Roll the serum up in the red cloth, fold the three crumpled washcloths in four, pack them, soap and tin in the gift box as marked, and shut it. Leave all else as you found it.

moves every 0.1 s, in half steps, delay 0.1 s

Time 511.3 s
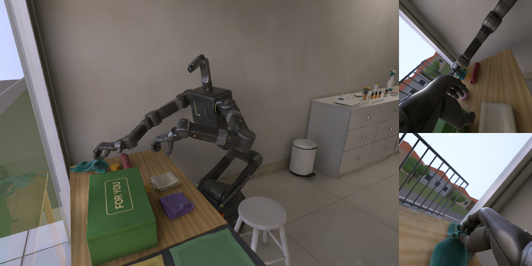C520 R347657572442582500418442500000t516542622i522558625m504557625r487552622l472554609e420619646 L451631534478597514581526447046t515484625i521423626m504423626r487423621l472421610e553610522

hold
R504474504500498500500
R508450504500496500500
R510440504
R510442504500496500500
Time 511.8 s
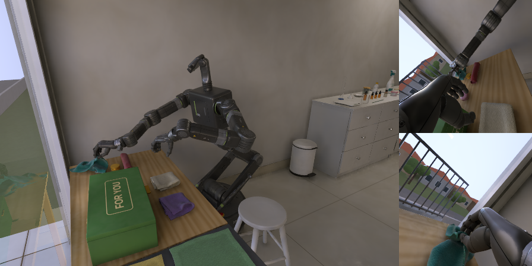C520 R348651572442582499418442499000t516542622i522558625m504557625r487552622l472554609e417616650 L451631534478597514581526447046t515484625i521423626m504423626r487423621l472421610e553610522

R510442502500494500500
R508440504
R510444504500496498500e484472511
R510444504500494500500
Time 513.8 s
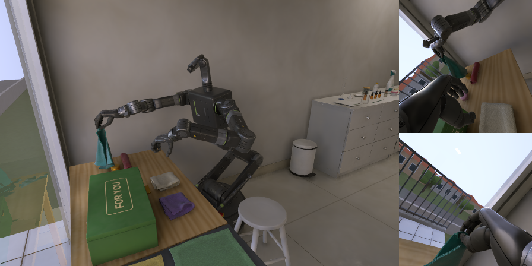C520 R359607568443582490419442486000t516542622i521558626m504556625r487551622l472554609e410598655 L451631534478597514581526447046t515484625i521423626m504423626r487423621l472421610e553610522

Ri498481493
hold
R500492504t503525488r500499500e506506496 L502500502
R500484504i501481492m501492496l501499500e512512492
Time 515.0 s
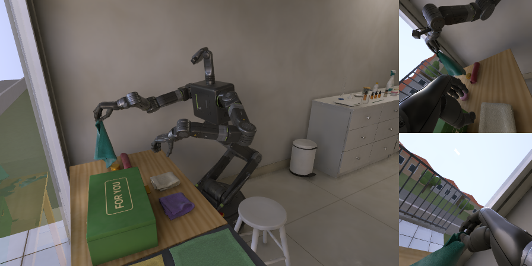C520 R359594568443582490419442486000t516543622i524557626m504556625r487550622l473552609e419593651 L451631534478597514581526447046t515484625i521423626m504423626r487423621l472421610e555600525

R500458502e528466489 Le498472512
R500458502e526466489 Le498472512
R500460502e524466489 Le498474510
R500464504e522470489 Le498476510
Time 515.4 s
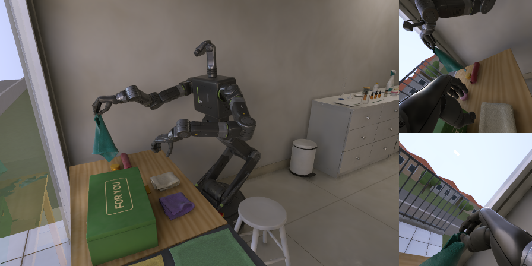C520 R359585568443581490420442486000t516543622i524557626m504556625r487550622l473552609e424586650 L451631535478597514581526447046t515484625i521423626m504423626r487423621l472421610e555594528

R500466504e522472489 L500496502e498478508
R500474502e520478489 Le498482508
R500478502500500500500e518482489 L502496504e498486506
R500484504e516488489 Le498492502
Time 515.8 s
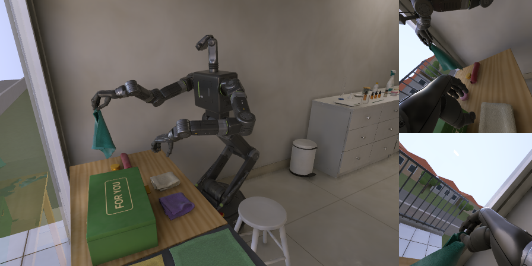C520 R359579568443581490420442486000t516543622i524557626m504556625r487550622l473552609e427582648 L451631534478597514581526447046t515484625i521423626m504423626r487423621l472421610e554591529

R500486504e512496490 L500494502
Re512504490
hold
hold
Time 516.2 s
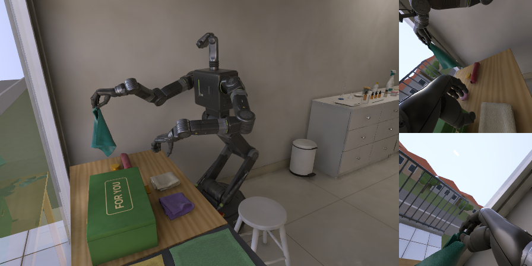C520 R359578568443582490420442486000t516543622i524556626m504556625r487550622l473552609e430582647 L451631534478597514581526447046t515484625i521423626m504423626r487423621l472421610e554589530

L500496504
R500496504
hold
hold
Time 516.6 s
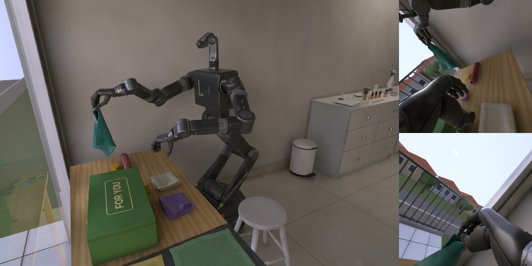C520 R359578568443582490420442486000t516543622i524557626m504556625r487550622l473552609e430582647 L451631535478597514581526447046t515484625i521423626m504423626r487423621l472421610e554589530

hold
hold
hold
hold
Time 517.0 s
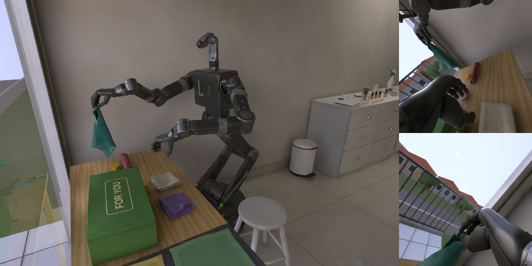C520 R359577568443582490420442486000t516543622i524557626m504556625r487550622l473552609e430582647 L451631535478597514581526447046t515484625i521423626m504423626r487423621l472421610e554589530

hold
hold
hold
hold
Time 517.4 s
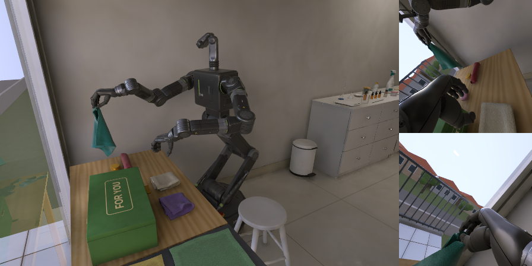C520 R359577568443582490420442486000t516543622i524557626m504556625r487550622l473552609e430582647 L451631535478597514581526447046t515484625i521423626m504423626r487423621l472421610e554589530

hold
hold
hold
hold
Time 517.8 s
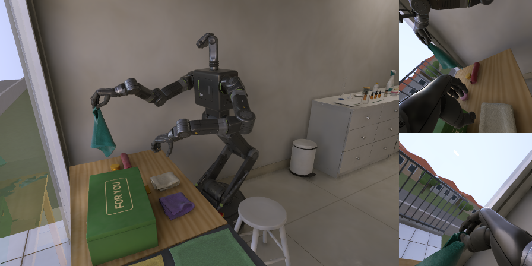C520 R359577568443582490420442486000t516543622i524557626m504556625r487550622l473552609e430582647 L451631535478597514581526447046t515484625i521423626m504423626r487423621l472421610e554589530

hold
hold
hold
hold
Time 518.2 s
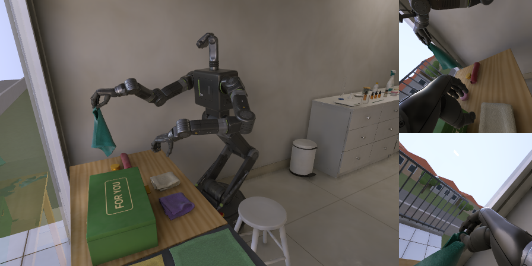C520 R359577568443582490420442486000t516543622i524557626m504556625r487550622l473552609e430582647 L451631535478597514581526447046t515484625i521423626m504423626r487423621l472421610e554589530

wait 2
R504496502500500498500 L500496504508494504500t500499500i500501500m500501500r500501500
R506496502500498498500e494492502 L500496508514488509500t500497500i500503500m500502500r500503500l500501500
R506496502e490490506 L500496510518486511500t500495499m500502499l500503500
R506496502500498500500e492492506 L498496510518484509500t500498500m500502500l500501500
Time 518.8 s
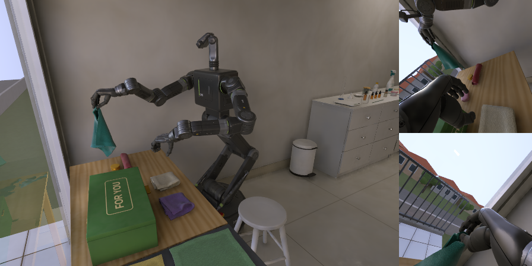C520 R359577568444582490419443485000t516543622i524556626m504556625r487550622l473552609e429581647 L451630536473594519582533453043t515482625i521425626m504424626r487424621l472421610e557591531

R510496500502496498500e494492504 L498496508518484509500l500502500
R512496500502494498500e494494504 L498498508518486509500
R512494500502494498500e494494506 L498498510518486509500
R514496497502494498500e494494506 L498496510518484509500
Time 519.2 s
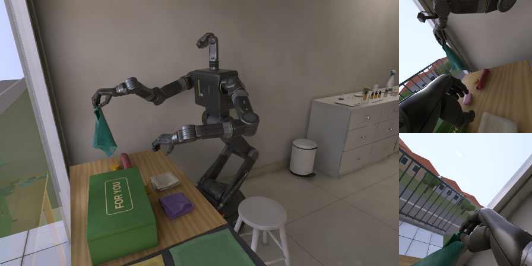C520 R361577567445583489419444482000t516543622i524556626m504556625r487550622l473552609e428580649 L450630537464589529584544468040t515481625i521426626m504426626r487425621l472423610e561594533

R516494495502492496500e494492506 L498496510518484507500
R520494495502490496500e494494506 L498496510518486507500
R520494495502490496500e496498506 L498496510518486507500
R520496497502490496500 L498498510520486507500
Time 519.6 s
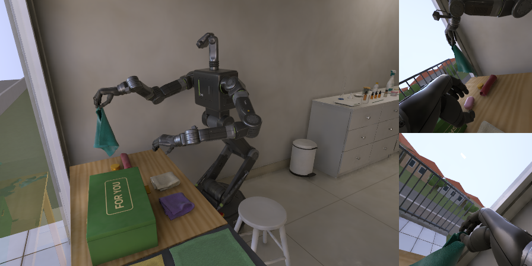C520 R365576565447584487419446476000t516543622i524556626m504556625r487550622l473552609e426579650 L449629539456582536584552484040t515481625i521426626m504426626r487425621l472423610e565597534

R522496495502490496500 L498498510520486507500
R524496495502488496500 L498498512518486507500
R526496495502488496500 L498498512518486507500
R524494497502488496500 L498498510520488505500
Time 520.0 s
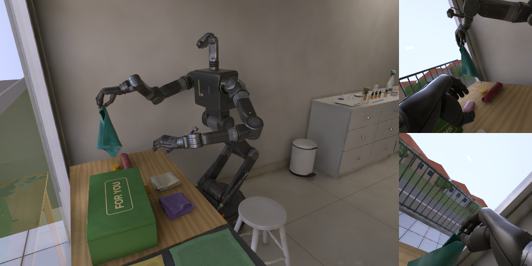C520 R370576564451586484420449469000t516543622i524556626m504556625r487550622l473552609e426580651 L448629541448574543582558501040t515481625i521426626m504426626r487425621l472423610e568601537

R524494497504488494500 L496496510520488505500
R524494497504486494500 L496498510518486505500
R526494497502486496500 L498498512518486505500
R526496499502486496500 L498498512520488505500
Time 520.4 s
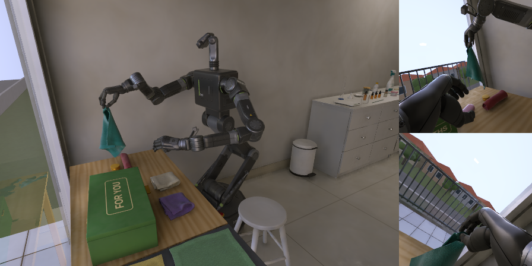C520 R375576562456588482421453460000t516543622i524556626m504555625r487550622l473552609e426581651 L447629543440565547579559517040t515481625i521426626m504426626r487425621l472423610e570605540

R526496501504486494500 L498498512520488503500
R524496503504486494500 L496496510520488503500
R524496505504486496500 L496496512518488503500
R524498505504486496500 L498498512518488503500
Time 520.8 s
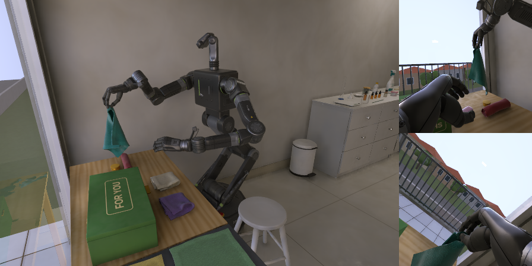C520 R381576562461590480424457451000t516543622i524556626m504555625r487550622l473552609e425582653 L446628545434556551575558533040t515481625i521426626m504426626r487425621l472423610e571609544

R522498507504486494500 L498498512518490503500
R522498509504486494500 L498498510520490503500e503526524
R522498509504486494500 L496498510520490503500e503528526
R522498509502486494500 L496498512518488501500e503522522
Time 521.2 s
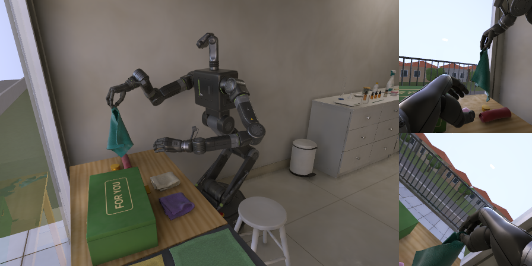C520 R386576563467592479428461442000t516543622i524556626m504555624r487550622l473552609e425583654 L446628547429547553570553547040t515481625i521426626m504426626r487425621l472423610e572614548

R521498513502486494500 L496496512518490501500
R519498515504486496500m500492497 L498496512518490501500
R519500515504486496500 L498498512518490501500
R519500513504486494500 L498498512518490501500
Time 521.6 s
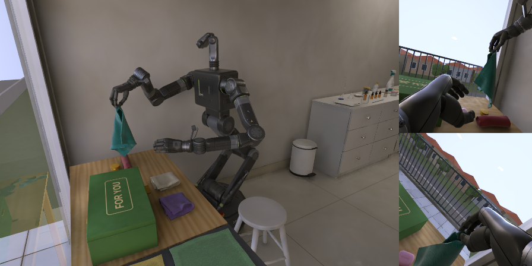C520 R390576565472594478433465434000t516543623i524556626m504555625r487550622l473552609e424584657 L445628549424539553565547559040t515481625i521426626m504426626r487425621l472423610e573617552

R517500515504488494500r500499500 L496496510518492499500
R515498517502488496500 L496496512518492499500
R515500517502488496500 L496496512518492499500
R515500517504488496500 L498498512518492499500
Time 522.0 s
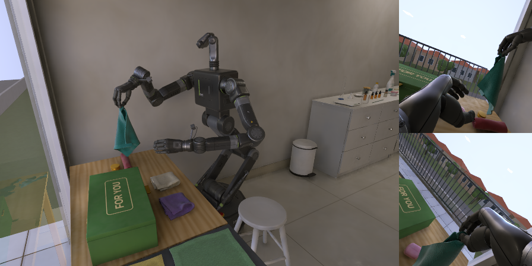C520 R394577567478595478439469427000t516543623i524556626m504554625r487550622l473552609e423586659 L444627551421532552561538569040t515481625i521426626m504426626r487425621l472423610e573618553

R515500515504490496500e489496516 L496498512518492499500
R513500516502490496500e485492521 L496498512518492499500
R511498516502490496500e487492521 L496496512516492499500
R511498516502490496500e489492520 L496496512518492499500
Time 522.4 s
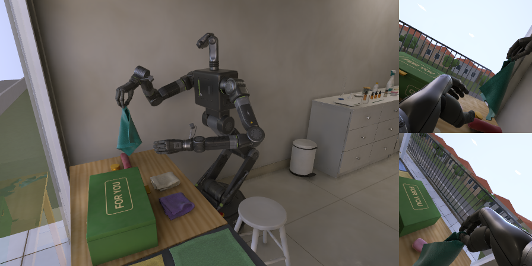C520 R397577570483596478444472422000t516543623i524556626m504554625r487549622l473552609e420585663 L443627553418525552557528577040t515481625i521426626m504426626r487425621l472423610e573619554

R515500517502488496500e489492520 L497496516524490497500e498494494
R515500519502488496500e489494520 L495496520530488495500e495488484
R511500516502492496500e493498514 L493494520532486495500e491484478
R506500512502494496500 L495496520528488495500e489484478
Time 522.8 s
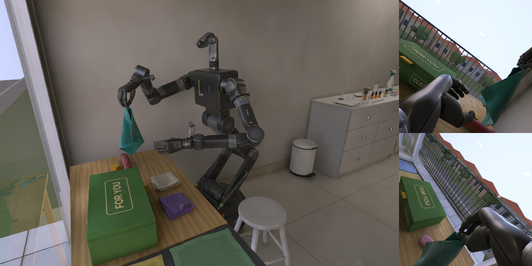C520 R400578573487597479449475417000t517542623i524556626m504554625r487549622l473552609e418584667 L442626556414517549551511585040t515481625i521426626m504426626r487425621l472423610e572617552

L496496512518494497500
hold
hold
hold
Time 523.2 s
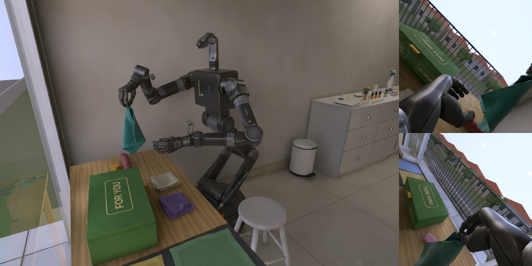C520 R400578574489597479451476416000t517542623i524556626m504554625r487549622l473552609e418584668 L441626557413513547547500588040t515481625i521426626m504426626r487425621l472423610e571616550

hold
hold
hold
hold
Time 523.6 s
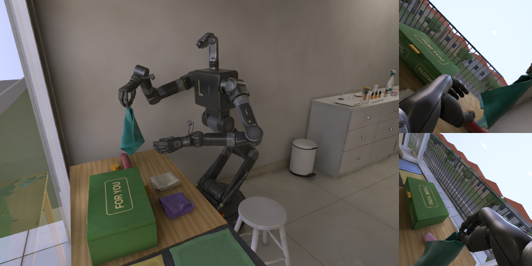C520 R400578574489597479451476416000t517542623i524556626m504554625r487549622l473552609e418584668 L441626557413513547548500588040t515481625i521426626m504426626r487425621l472423610e571616550

hold
hold
hold
hold
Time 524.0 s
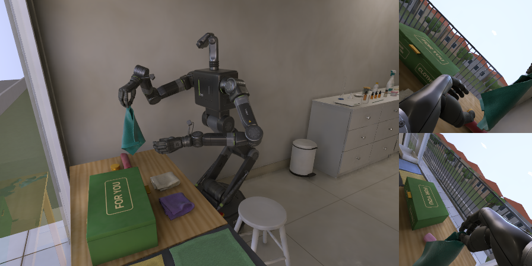C520 R400578574489597479451476416000t517542623i524556626m504554625r487549622l473552609e418584668 L441626557413514547548500588040t515481625i521426626m504426626r487425621l472423610e571616550

hold
hold
hold
hold
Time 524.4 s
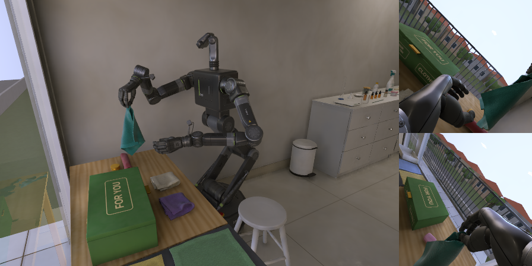C520 R400578574489597479451476416000t517542623i524556626m504554625r487549622l473552609e418584668 L441626557413514547548500588040t515481625i521426626m504426626r487425621l472423610e571616550

hold
hold
hold
hold
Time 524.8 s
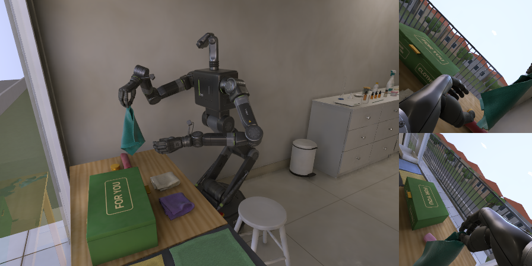C520 R400578574489597479451476416000t517542623i524556626m504554625r487549622l473552609e418584668 L441626557413514547548500588040t515481625i521426626m504426626r487425621l472423610e571616550

hold
hold
hold
hold
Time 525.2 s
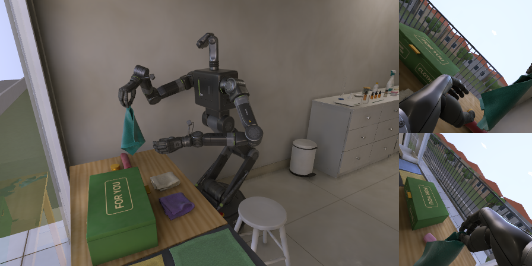C520 R400578574489597479451476416000t517542623i524556626m504554625r487549622l473552609e418584668 L441626557413514547548500588040t515481625i521426626m504426626r487425621l472423610e571616550

hold
hold
hold
hold
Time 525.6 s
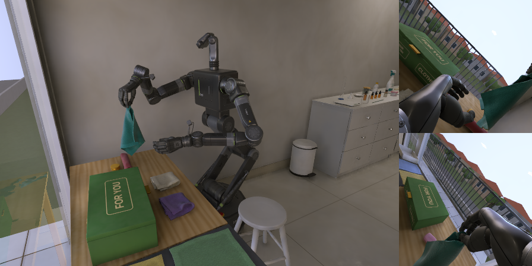C520 R400578574489597479451476416000t517542623i524556626m504554625r487549622l473552609e418584668 L441626557413514547548500588040t515481625i521426626m504426626r487425621l472423610e571616550

hold
hold
L480492493498510496500
L459486482494520494500e454446442
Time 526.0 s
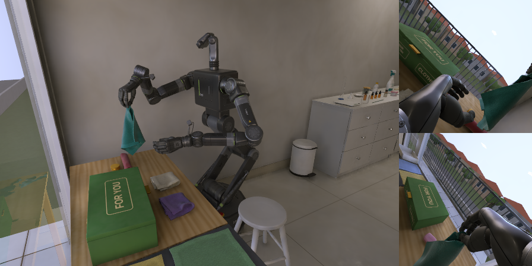C520 R400578574489597479451476416000t517542623i524556626m504554625r487549622l473552609e418584667 L441626557413514548548500588040t515481625i521426626m504426626r487425621l472423610e570614548

L451484472492526492500e443432436
L453486472494526492500e444436446
L453484472494526492500
L453484476494526492500
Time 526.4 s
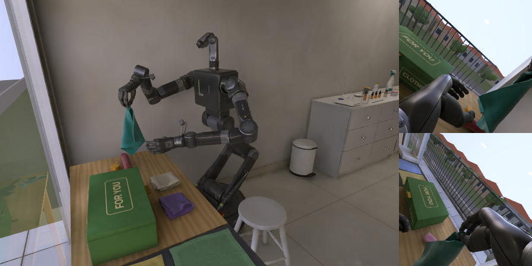C520 R400578574489597479451476416000t517542623i524556626m504554625r487549622l473552609e418584668 L430623552424520562564501577040t515481625i521426626m504426626r487425621l472423610e557602536

L451482474494526492500
L453486478494524492500e435472489
L458490492492520494500e444488500
L462494507494518494500e448500506
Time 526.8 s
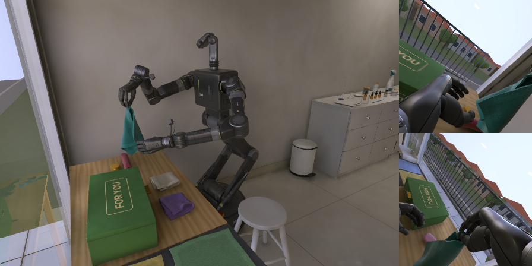C520 R400578574489597479451476416000t517542623i524556626m504554625r487549622l473552609e418584668 L421621547438527574577500564040t515481625i521426626m504426626r487425621l472423610e544595533

L465496515494518496500e448500508
L467498517494518496500e448498510
L465496517494516498500e446496512
L465496517494516498500
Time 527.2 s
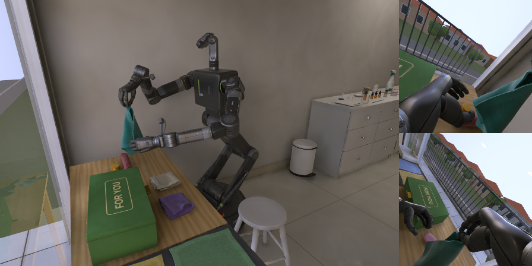C520 R400578574489597479451476416000t517542623i524556626m504554625r487549622l473552609e418584668 L413621550450532581585500553040t515481625i521426626m504426626r487425621l472423610e533595535

L465498517494518496500
L467496517496516496500
L481498521496510498500
L495500524
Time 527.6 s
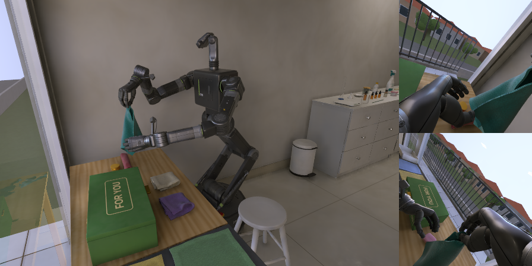C520 R400578574489597479451476416000t517542623i524556626m504554625r487549622l473552609e418584668 L406621553460535585591500542040t515481625i521426626m504426626r487425621l472423610e523594538

L503502526
L505502526
L503502526
L503502526
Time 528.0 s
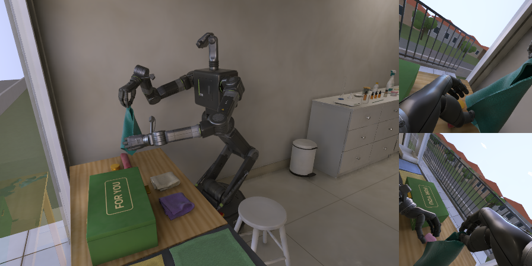C520 R401578574489597479451476416000t517542623i524556626m504554625r487549622l473552609e418584668 L407622558461536585591500542040t515481625i521426626m504426626r487425621l472423610e524595538

L503500528
L503500526
L503500526
R502498502500500502500 L503502524
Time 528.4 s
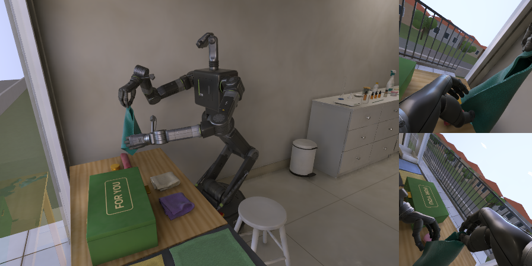C520 R400578574489597479451476416000t517542623i524556626m504554625r487549622l473552609e418584668 L407623563461536585591500542040t515481625i521426626m504426626r487425621l472423610e525595538

L503500516
hold
hold
hold
